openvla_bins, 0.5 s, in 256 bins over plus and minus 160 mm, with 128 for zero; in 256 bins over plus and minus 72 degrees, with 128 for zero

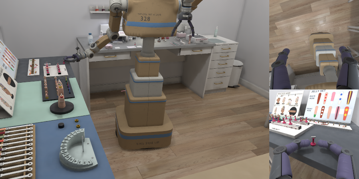R -564 -236 1890, -72 33 -61, -70 -34 63, 16, tips 0 -17 130, 0 16 130. L 325 -371 1570, -5 90 43, -98 3 -17, 126, tips 0 75 146, 0 -74 147. Base. Camera 1412, 5 -90 -43

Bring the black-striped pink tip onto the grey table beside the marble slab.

139 106 127 128 128 128 31 128 128 128 128 128 128 128 128 128 128 128 128 255 128 128 128 128 128 128 128 128 128
